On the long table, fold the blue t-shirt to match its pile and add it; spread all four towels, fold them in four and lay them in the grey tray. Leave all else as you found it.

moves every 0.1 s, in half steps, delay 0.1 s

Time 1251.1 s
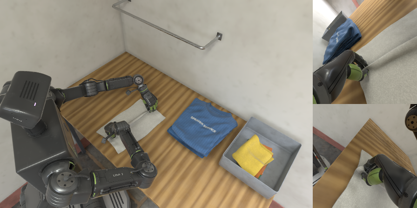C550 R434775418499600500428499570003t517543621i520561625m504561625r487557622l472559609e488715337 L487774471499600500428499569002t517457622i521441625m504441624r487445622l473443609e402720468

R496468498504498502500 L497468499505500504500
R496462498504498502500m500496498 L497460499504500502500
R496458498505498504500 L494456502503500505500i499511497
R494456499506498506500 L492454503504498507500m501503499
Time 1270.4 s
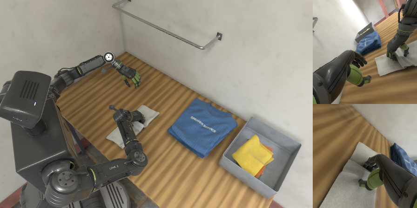C550 R468775443500600500566500575027t516530622i521571625m504575624r487573622l472575609e478719352 L463735487524596488414527543040t515480624i521425625m504425626r487425622l473423609e365712479

Rt501509498m500495500r500495500l500496500
R499504496t500507499i500493499m500495500r500495500l500495500
Rt500505499m500496500r500496500l500496500
Rt500504500i500496500r500496500l500497500
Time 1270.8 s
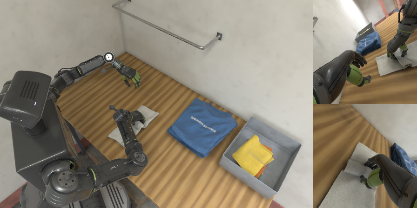C550 R468775443500600500566500575020t516534622i521566624m504571624r487568622l472570609e478719352 L463734487524596488414527543040t515480624i521425625m504425626r487425622l473423609e365712479

R499506496t500501500i500498500l500497500
Rt500505499i500496500m500497500r500497500
Rt500505499m500496500r500497500l500497500
Rt501510498i500494499m500495500
Rt501511497i499493498m500495499r500497500
Rt501512496i499492498m500495499l500498500
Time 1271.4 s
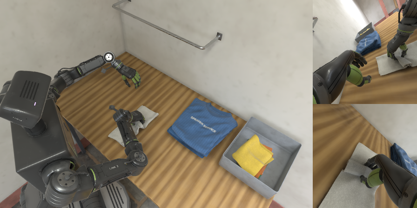C550 R468775443500600500566500575016t516535623i521564625m504568624r487564622l472566609e478719352 L463734487524596488414527543040t515480624i521425625m504425626r487425622l473423609e365712479

Rt501512496m500495499r500497499
Rl500498500
R499504496i500494498
Ri500493498m500496499
Rt501512496r500498500l500499500
hold
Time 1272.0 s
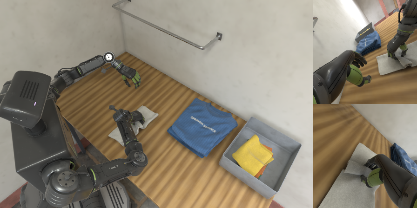C550 R468775443500600500566500575013t515536622i521561624m504565624r487562622l472563609e478719352 L463734487524596488414527543040t515480624i521425625m504425626r487425622l473423609e365712479

hold
R501506497
hold
hold
R499504496
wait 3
Rm500497499
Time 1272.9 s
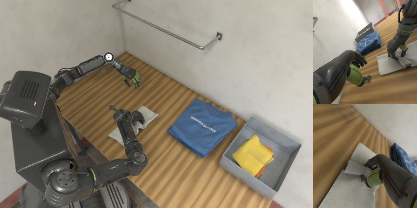C550 R468775443500600500566500575012t515536622i521561624m504565624r487561622l472563609e478719352 L463734487524596488414527543040t515480624i521425625m504425626r487425622l473423609e365712479

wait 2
R499494496
R499482496502500499500
R501472497l501499500
R499464498m500497500r500498500
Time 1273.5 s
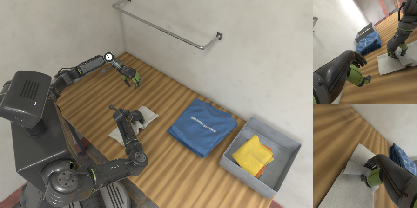C550 R468771443501600501566499575010t515537622i521561624m504563624r487561622l472562609e479718352 L463735487524596488414527543040t515480624i521425625m504425626r487425622l473423609e365712479

R498460497502500499500i500493498
R498458497t501511496
R499456496502500499500i500492498l500499500
R499454496502500499500t501512496e510478505
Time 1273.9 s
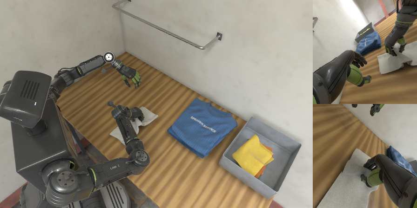C550 R468762443501600502566498575010t515537622i521561624m504563624r487560622l473561609e480715352 L463735487524596488414527543040t515480624i521425625m504425626r487425622l473423609e364712479

R501448497503500498500e512472507
R501446497502500496500m501497499r501498500l500499500e514462507
R498444497502500496500t501512496i499491498e517452508
R498442497505500497500e516458506
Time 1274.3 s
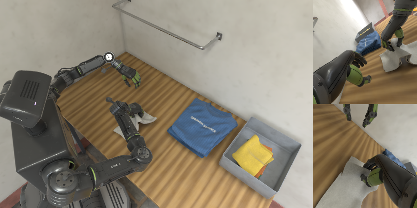C550 R468752443504600504566495575010t516537622i521561625m504562624r488559622l473560609e484707353 L463734487524596488414527543040t515480624i521425625m504425626r487425622l472423609e364712479

R499442496507500496500m500497499
R501440494506500494500t501513496i500491497l500499500
R503442493504500495500m500496499r500498499
R503446493505500497500
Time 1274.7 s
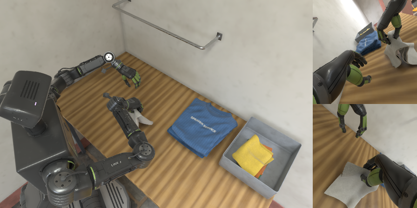C550 R469739443507599509566489575009t516538623i521561625m504562625r488559622l473559609e486702353 L463734487524596488414527543040t515480624i521425625m504425626r487425622l473423609e364712479

R503448493507500496500t501514495i500490497l500499500
R503450493504500495500r500498500
R504454495504500495500e507474500
R502458496505500497500e506474501
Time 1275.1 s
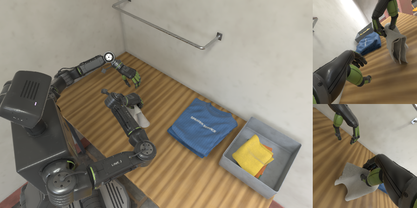C550 R470730443510599512565484574009t516538623i522561626m504562625r488558622l473559609e488697353 L463734487524596488414527543040t515480624i521425625m504425626r487425622l473423609e364712479

R503464493505500497500
R503466493
R503468493502500496500i499489496
R501470494502500496500m500495498
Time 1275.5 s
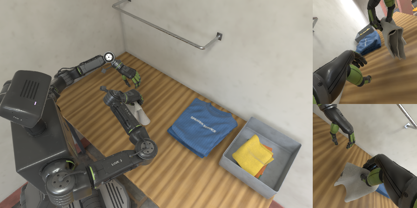C550 R471722442513598515565480574009t516538623i521562626m504562625r488558622l473559609e489693352 L463735487524596488414527543040t515480624i521425625m504425626r487425622l473423609e364712479

R501480497
R501492497502500499500
hold
hold
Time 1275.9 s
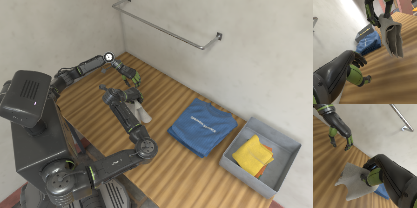C550 R471720442514598515565479574008t516538623i521561626m504562625r488558622l473559609e489692352 L463735487524596488414527543040t515480624i521425625m504425626r487425622l473423609e364712479

hold
hold
hold
hold
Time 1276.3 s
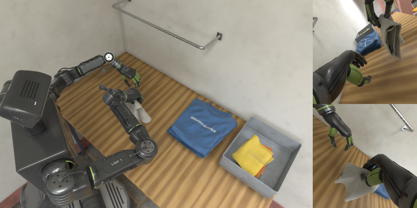C550 R471720442514598515565480574008t516538623i521561626m504562625r488558622l473559609e489692352 L463735487524596488414527543040t515480624i521425625m504425626r487425622l473423609e364712479

hold
hold
hold
R511490488502502499500
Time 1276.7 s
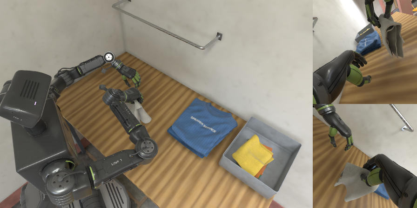C550 R471720442514598515565479574008t516538623i521561626m504562625r488558622l473559609e489692352 L463735487524596488414527543040t515480624i521425625m504425626r487425622l473423609e364712479

R525484479503504498500
R533480474503504498500
R532480472503504498500
R534480471502504496500
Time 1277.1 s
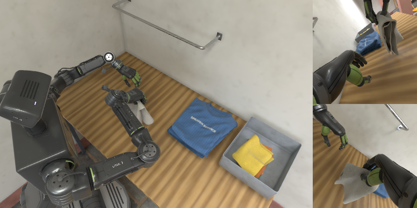C550 R477717437515597517566477571008t515538623i521561626m504562625r488558622l473558609e492691347 L463735487524596488414527543040t515480624i521425625m504425626r487425622l473423609e364712479

R534480471504504495500e516488470
R537478469504504495500
R539478465504504495500
R542478463505506497500
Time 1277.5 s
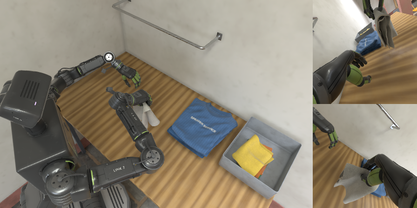C550 R486713431519596519568473569008t515538623i521562626m504562625r488558622l473558609e496690339 L463735487524596488414527543040t515480624i521425625m504425626r487425622l473423609e364712479

R546476460505506497500
R546476458504506495500
R549476454504508495500e515490450
R552478452504508495500e515490442
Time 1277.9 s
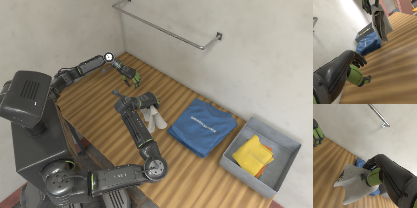C550 R498708421523595521571468563008t515539623i521561626m504562625r488558622l473558609e500688329 L463734487524596488414527543040t515480624i521425625m504425626r487425622l473423609e364712479

R553476449506506494500e510492446
R554478448506506494500e508496442
R556480447506508494500e505500442
R558482446504508495500e504498437
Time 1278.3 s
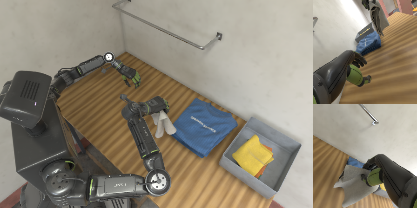C550 R510704410529593523572463558008t514539623i521561626m504562625r488558622l473558609e501687315 L463734487524596488414527543040t515480624i521425625m504425626r487425622l473423609e364712479

R557482444504508495500e502496437
R554482443504508495500
R553484442504508495500
R552488440504508495500
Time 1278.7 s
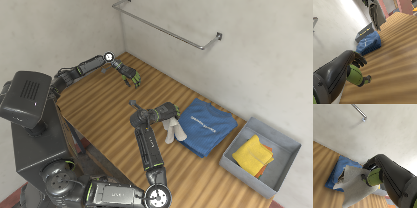C550 R521701400532592524574460554008t514539623i521561626m504562625r488558622l473559609e501687302 L463734487524596488414527543040t515480624i521425625m504425626r487425622l473423609e364712479

R549486439504506495500
R545486442504506495500
R544488443504508495500e487494444
R540490445501506494500
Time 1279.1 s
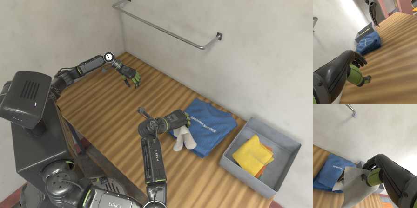C550 R533698386537590524575456549008t514539623i521561625m504562625r488558622l473559609e499687289 L463734487524596488414527543040t515480624i521425625m504425626r487425622l473423609e364712479

R537490447502506496500
R534492449502506496500
R530492451502506496500
R530492454502506496500
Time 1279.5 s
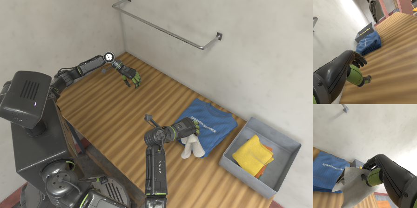C550 R539697377540588524576453545008t514539623i521561625m504562625r488558622l473559609e495686280 L463735487524596488414527543040t515480624i521425625m504425626r487425622l473423609e364712479

R528494458502504496500
R524496460502504496500
R524496460
R523496461502504499500
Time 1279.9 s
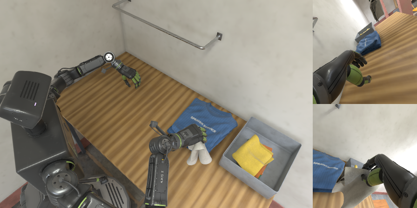C550 R546696367543587524576451543008t513539622i521561625m504562625r488558623l473559609e492686273 L463734487524596488414527543040t515480624i521425625m504425626r487425622l473423609e364712479

R520496465503504498500
R510496479
R502496492
hold
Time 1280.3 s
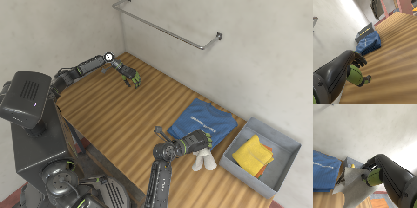C550 R548696364544587524576450541008t513539622i521561625m504562625r488558623l473559609e490686270 L463734487524596488414527543040t515480624i521425625m504425626r487425622l472423609e364712479

hold
hold
hold
B502496502
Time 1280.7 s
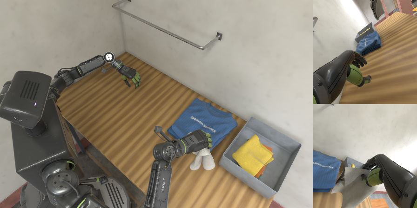C550 R548696364544587524576450541008t513539622i521561625m504562625r488558623l473559609e490686270 L463734487524596488414527543040t515480624i521425625m504425626r487425622l473423609e364712479

B505488508
B510478515
B514468522
B518459527
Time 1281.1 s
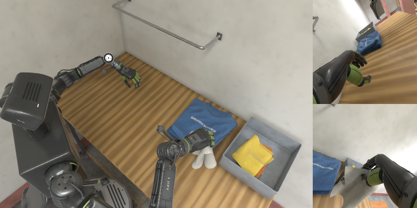C550 R555696365543587526574450544008t514539622i521561625m504562625r488558623l473559609e501686268 L464735485525596488412527539040t515480624i521425625m504425626r487425622l473423609e367712473

R506502494500500500500 B522451532
R501498497 B525446536
B527442538
B528440540
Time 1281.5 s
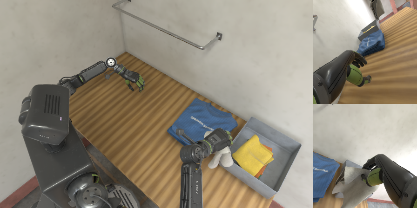C550 R576696368539587531569450553008t514539623i521561625m504562625r488558622l473559609e530686266 L472734476526596492408527528040t515480624i521425625m504425626r487425622l473423609e375712455

B528440541
B527442539
B526444537
B523449534
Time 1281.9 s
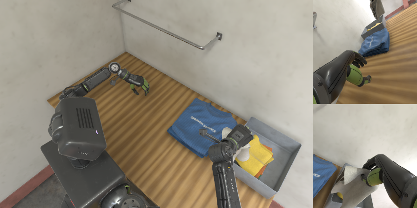C550 R597696374535587535562450560008t515539623i521561625m504562625r488558622l473559609e562686267 L480734469526596495405527517040t515480624i521425625m504425626r487425622l472423609e386712437

B521455531
B517462525
B513470520
B508481513
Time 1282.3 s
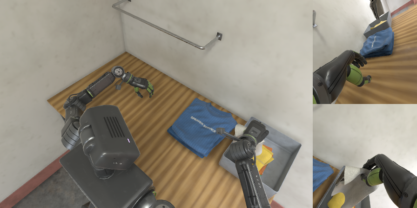C550 R608697378533587537558450564008t516539623i521561625m504562625r488558622l473559609e584686270 L485734465527596497404527511040t515480624i521425625m504425626r487425622l473423609e394712425

B504491506
hold
hold
hold
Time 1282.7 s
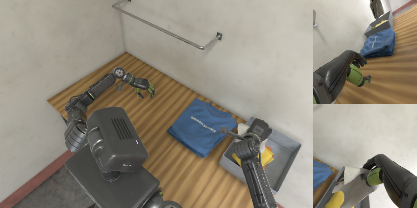C550 R608696379533587538557450565008t516539623i521561625m504562625r488558622l473559609e587686271 L485734465527596497404527510040t515480624i521425625m504425626r487425622l473423609e395712423

hold
hold
hold
L499498498502500499500
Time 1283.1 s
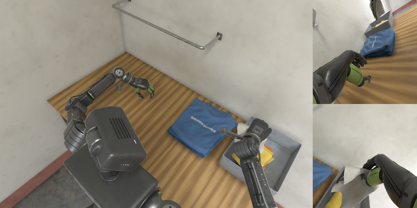C550 R609696379533587538557450565008t516539623i521561625m504562625r488558622l473559609e586686271 L486734465527596497404527510040t515480624i521425625m504425626r487425622l473423609e396712424

hold
hold
hold
hold
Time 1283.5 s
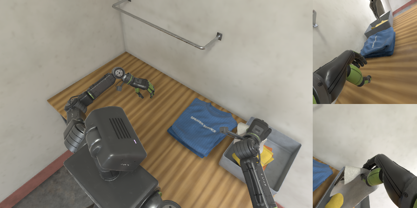C550 R608696379533587538557450565008t516539623i521561625m504562625r488558622l473559609e586686271 L485735465527596497404527510040t515480624i521425625m504425626r487425622l473423609e396712424

hold
hold
hold
hold
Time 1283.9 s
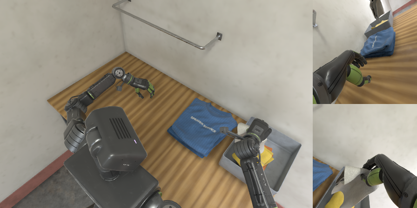C550 R609696379533587538557450565008t516539623i521561625m504562625r488558622l473559609e586686271 L485735465527596497404527510040t515480624i521425625m504425626r487425622l473423609e396712424

hold
hold
hold
hold
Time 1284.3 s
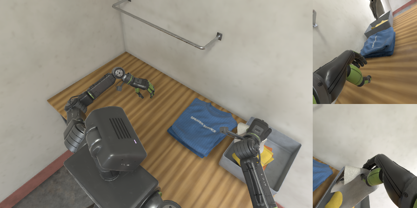C550 R608696379533587538557450565008t516539623i521561625m504562625r488558622l473559609e586686271 L485735465527596497404527510040t515480624i521425625m504425626r487425622l473423609e396712424

hold
hold
hold
hold
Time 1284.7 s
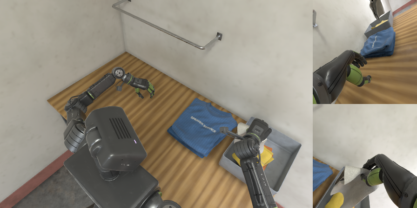C550 R608696379533587538557450565008t516539623i521561625m504562625r488558622l473559609e586686271 L485735465527596497404527510040t515480624i521425625m504425626r487425622l473423609e396712424

hold
hold
hold
hold
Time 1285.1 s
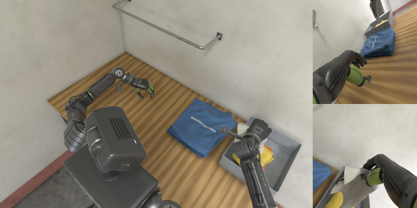C550 R608696379533587538557450565008t516539623i521561625m504562625r488558622l473559609e586686271 L485735465527596497404527510040t515480624i521425625m504425626r487425622l473423609e396712424

hold
hold
hold
hold
